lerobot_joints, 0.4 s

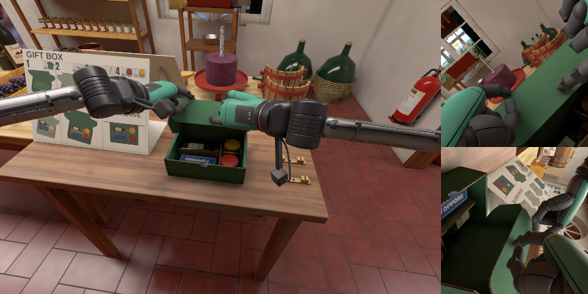R joints 90 65 -89 130 23 -44 -2, 554 -134 203, 85 -25 -47, 28 96 1, 0, tips 32 78 95, 29 110 121, 5 40 64, -10 38 58, -22 38 55. L joints 99 43 -94 104 51 -38 48, 596 15 182, 29 -21 -93, -77 52 -36, 0, tips 33 -78 94, 29 -113 120, 5 -40 64, -10 -37 59, -22 -37 54. Torso joints 229. Base. Head -10 35. Camera 148 -15 484, 72 -14 -68, -17 -98 2
{"right_j1.pos": 89.7, "right_j2.pos": 64.8, "right_j3.pos": -88.5, "right_j4.pos": 129.5, "right_j5.pos": 22.7, "right_j6.pos": -43.9, "right_j7.pos": -2.3, "right_grip.pos": 0, "right_thumb_x.pos": 32.5, "right_thumb_y.pos": 78.4, "right_thumb_z.pos": 94.5, "right_index_x.pos": 29.3, "right_index_y.pos": 110.1, "right_index_z.pos": 121.3, "right_middle_x.pos": 5.4, "right_middle_y.pos": 40.3, "right_middle_z.pos": 63.8, "right_ring_x.pos": -10.2, "right_ring_y.pos": 37.9, "right_ring_z.pos": 58.2, "right_little_x.pos": -22.4, "right_little_y.pos": 37.7, "right_little_z.pos": 54.8, "left_j1.pos": 99.1, "left_j2.pos": 42.5, "left_j3.pos": -94.3, "left_j4.pos": 104.2, "left_j5.pos": 50.7, "left_j6.pos": -37.9, "left_j7.pos": 48.2, "left_grip.pos": 0, "left_thumb_x.pos": 33.1, "left_thumb_y.pos": -78.4, "left_thumb_z.pos": 94.4, "left_index_x.pos": 28.8, "left_index_y.pos": -112.7, "left_index_z.pos": 120.4, "left_middle_x.pos": 5.3, "left_middle_y.pos": -40.4, "left_middle_z.pos": 63.9, "left_ring_x.pos": -10.0, "left_ring_y.pos": -37.2, "left_ring_z.pos": 58.7, "left_little_x.pos": -22.0, "left_little_y.pos": -37.4, "left_little_z.pos": 54.4, "t1.pos": 228.6, "forward.pos": 0.0, "left.pos": 0.0, "turn_left.pos": 0.0, "pan.pos": -10.0, "tilt.pos": 35.1}

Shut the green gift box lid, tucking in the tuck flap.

{"right_j1.pos": 84.9, "right_j2.pos": 65.4, "right_j3.pos": -89.4, "right_j4.pos": 133.5, "right_j5.pos": 14.4, "right_j6.pos": -46.6, "right_j7.pos": 2.4, "right_grip.pos": 0, "right_thumb_x.pos": 33.2, "right_thumb_y.pos": 77.8, "right_thumb_z.pos": 94.9, "right_index_x.pos": 30.1, "right_index_y.pos": 107.2, "right_index_z.pos": 122.2, "right_middle_x.pos": 5.3, "right_middle_y.pos": 40.3, "right_middle_z.pos": 63.7, "right_ring_x.pos": -10.3, "right_ring_y.pos": 38.0, "right_ring_z.pos": 58.2, "right_little_x.pos": -21.7, "right_little_y.pos": 37.4, "right_little_z.pos": 54.9, "left_j1.pos": 91.5, "left_j2.pos": 48.9, "left_j3.pos": -93.4, "left_j4.pos": 113.3, "left_j5.pos": 30.4, "left_j6.pos": -34.9, "left_j7.pos": 61.1, "left_grip.pos": 0, "left_thumb_x.pos": 33.5, "left_thumb_y.pos": -78.6, "left_thumb_z.pos": 94.5, "left_index_x.pos": 29.1, "left_index_y.pos": -107.6, "left_index_z.pos": 121.6, "left_middle_x.pos": 5.3, "left_middle_y.pos": -40.5, "left_middle_z.pos": 63.8, "left_ring_x.pos": -10.1, "left_ring_y.pos": -37.3, "left_ring_z.pos": 58.7, "left_little_x.pos": -21.8, "left_little_y.pos": -37.2, "left_little_z.pos": 54.7, "t1.pos": 227.3, "forward.pos": 0.0, "left.pos": 0.0, "turn_left.pos": 0.0, "pan.pos": -9.9, "tilt.pos": 35.1}
